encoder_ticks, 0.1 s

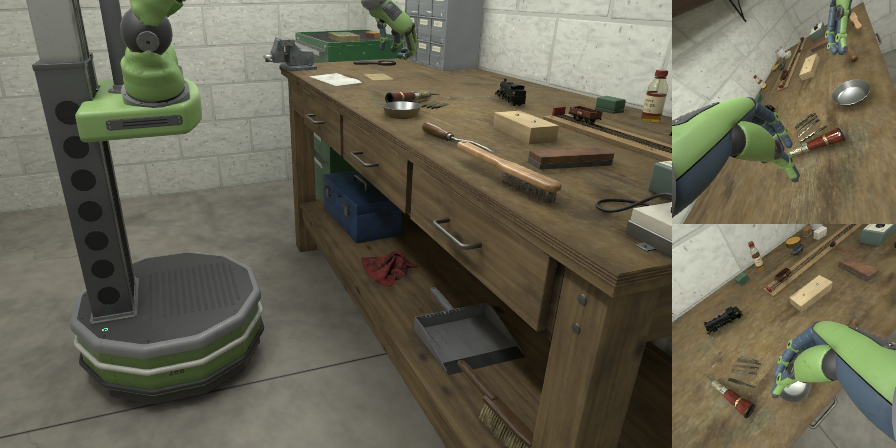R joints 0 18 -19 105 7 19 44, 675 -366 1074, 30 61 -73, 57 -73 -38, 11, tips 15 28 147, 23 54 144, 6 54 144. L joints -31 52 -13 71 29 29 -59, 754 -117 1061, 14 -7 -99, -54 83 -13, 32, tips 15 -18 147, 23 -64 144, 6 -64 144. Torso joints 498. Camera 90 -1688 1230, 27 87 -41, 95 -30 -1
2044,2255,1830,3247,2125,2259,2544,11,15,28,147,23,54,144,6,54,144,1691,2643,1898,2851,2375,2378,1379,32,15,-18,147,23,-64,144,6,-64,144,498

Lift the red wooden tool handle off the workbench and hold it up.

1976,2349,1770,3123,2099,2370,2655,12,15,27,147,23,55,144,6,55,144,1614,2754,1827,2713,2303,2433,1411,32,15,-18,147,24,-64,144,6,-65,144,498
